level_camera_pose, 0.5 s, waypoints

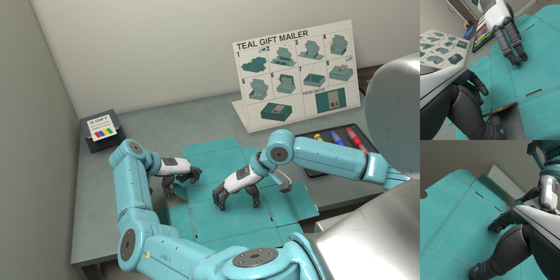R 21 799 618, 0 100 0, -100 0 0, 79, tips 15 3 125, 20 93 126, 4 101 125. L -131 789 677, 9 100 5, -86 10 -50, 24, tips 16 -19 106, 16 -74 108, 6 -44 75. Base. Camera 1666, -5 67 74, 100 7 0
R505700405500600500400500500079t500500500i500500500m500500500 L467697419509600505414510450024t500500500i500500500m500500500 B500500500

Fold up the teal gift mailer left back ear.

R507705405503600500400503500081t501499500i500501500m500498501 L480697422509599505414510450024m500501499
